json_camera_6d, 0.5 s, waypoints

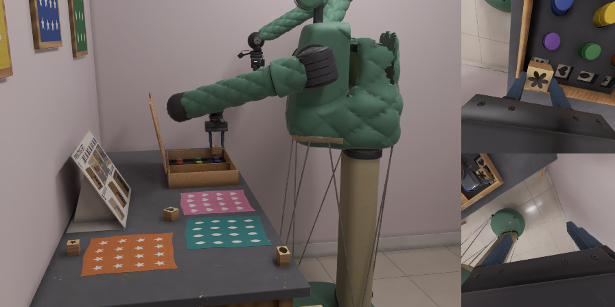R 134 -382 2496, 1 97 24, 9 -24 97, 110. L -70 -43 2377, 2 97 24, -99 5 -14, 46. Base. Camera 635, -1 -97 -24
{"right": {"position": [0.134, -0.382, 2.496], "rotation": [-0.996, -0.009, 0.092, 0.092, -0.243, 0.966], "gripper": 0.110}, "left": {"position": [-0.070, -0.043, 2.377], "rotation": [0.146, 0.236, -0.961, -0.989, 0.051, -0.138], "gripper": 0.046}, "base": [0.000, 0.000, 0.000]}

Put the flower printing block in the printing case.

{"right": {"position": [0.135, -0.382, 2.497], "rotation": [-0.996, -0.010, 0.092, 0.092, -0.244, 0.966], "gripper": 0.110}, "left": {"position": [-0.070, -0.035, 2.379], "rotation": [0.145, 0.236, -0.961, -0.989, 0.050, -0.137], "gripper": 0.038}, "base": [0.000, 0.000, 0.000]}
